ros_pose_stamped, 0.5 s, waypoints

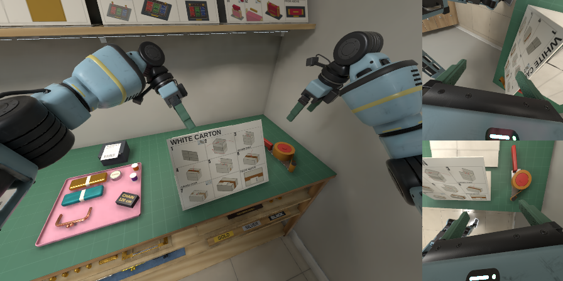R 596 -345 368, 27 15 -95, 51 -86 1, 110. L 546 40 365, -37 -48 -79, 85 16 -50, 110. Base. Camera 136 -6 625, 78 -4 -62, -6 -100 0
right_pose: {position: {x: 0.5964, y: -0.3447, z: 0.3679}, orientation: {x: -0.953, y: -0.260, z: -0.153, w: 0.038}}
right_gripper: {position: 0.1100}
left_pose: {position: {x: 0.5465, y: 0.0397, z: 0.3651}, orientation: {x: -0.561, y: -0.763, z: 0.321, w: 0.007}}
left_gripper: {position: 0.1100}
base: {forward: 0.0000, left: 0.0000, turn_left: 0.000}

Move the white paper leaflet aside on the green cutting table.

right_pose: {position: {x: 0.5967, y: -0.3440, z: 0.3679}, orientation: {x: -0.953, y: -0.260, z: -0.153, w: 0.038}}
left_pose: {position: {x: 0.5469, y: 0.0405, z: 0.3647}, orientation: {x: -0.561, y: -0.763, z: 0.322, w: 0.008}}
base: {forward: 0.0768, left: -0.0660, turn_left: 0.057}
